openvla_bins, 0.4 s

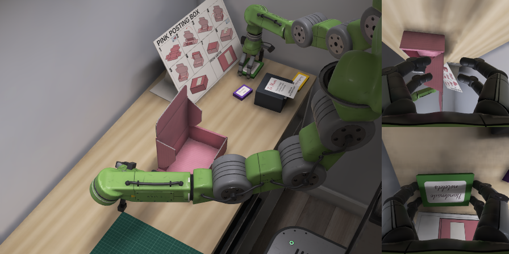R 251 -255 1952, 1 67 74, -50 64 -58, 102, tips 18 -59 147, 18 60 146, -18 59 147, -18 -58 147. L -144 144 1406, 24 -2 97, -94 -25 23, 50, tips 18 33 132, 18 -33 132, -18 -33 132, -18 33 132. Base. Camera 1287, 0 -67 -74

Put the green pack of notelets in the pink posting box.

128 128 128 128 128 128 169 128 136 130 128 109 129 128 111 129 128 145 129 128 128 128 128 128 128 101 128 128 128 128 128 128 128 128 128 128 128 128 128 128 128
